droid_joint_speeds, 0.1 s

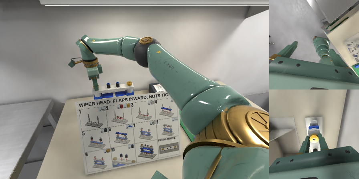R joints 106 32 -112 50 -103 101 -78, 610 -329 210, 0 0 -100, 89 -46 0, 29. L joints 145 52 -119 98 163 -123 84, 425 304 401, 0 0 -100, 0 -100 0, 110. Torso joints 394. Base. Head -49 35. Camera 106 -66 567, 54 -61 -58, -75 -66 0

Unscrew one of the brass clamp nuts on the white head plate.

[0.03, -0.07, -0.13, -0.07, 0.07, 0.01, -2.16, 1.00, 0.00, -0.01, 0.00, -0.01, 0.00, 0.00, 0.00, 0.00, 0.000, 0.000, 0.000, 0.00, 0.00, 0.00]
